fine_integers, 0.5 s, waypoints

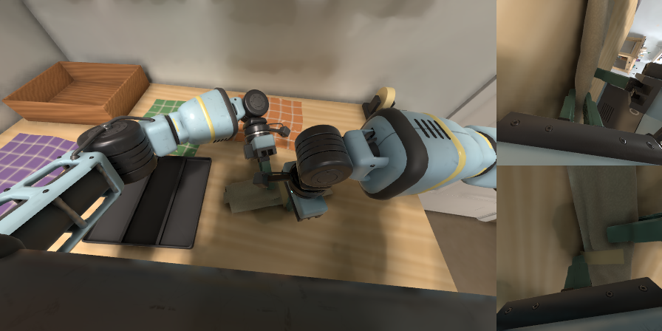R 383 -86 17, 3 1 -100, 96 28 3, 0. L 436 -27 22, -79 -28 -55, -52 -18 83, 15. Base. Head 5 55. Camera 208 6 431, 57 5 -82, 9 -100 0
38329,-8586,1667,18664,24967,390,0,43569,-2726,2207,18313,-12933,-6971,1476,0,0,0,873,9605

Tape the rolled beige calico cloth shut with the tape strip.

38530,-8577,1371,18686,24984,345,28,43570,-2722,2206,18312,-12932,-6972,1104,-13,1,0,868,9600
